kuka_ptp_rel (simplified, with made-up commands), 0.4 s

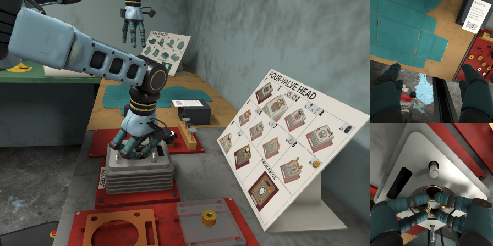R joints 39 90 -61 115 -88 69 0, 349 -369 869, -6 17 -98, -92 -39 -1, 6, tips 18 -11 105, 19 12 107, -19 14 109, -19 -14 109. L joints 103 32 -90 83 -79 98 -38, 516 137 1090, 0 0 -100, 0 -100 0, 112, tips 19 66 131, 19 -66 131, -19 -66 131, -19 66 131. Torso joints 715. Base. Camera 155 -934 1213, 47 80 -38, 87 -48 7

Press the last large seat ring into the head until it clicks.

R: PTP_REL {A1 0.03, A2 -0.06, A3 0.04, A4 -0.10, A5 0.04, A6 0.13, A7 -0.04}
R: GRIP(23.4)
R: SET_thumb({thumb_x 0.0, thumb_y -8.1, thumb_z 4.4})
R: SET_index({index_x 0.0, index_y 6.7, index_z 2.1})
R: SET_middle({middle_x 0.0, middle_y 3.4, middle_z 0.6})
R: SET_ring({ring_x 0.0, ring_y -2.6, ring_z -0.4})
L: PTP_REL {A1 -0.02, A2 -0.17, A3 -0.02, A4 -0.33, A5 -0.01, A6 0.03, A7 -0.17}
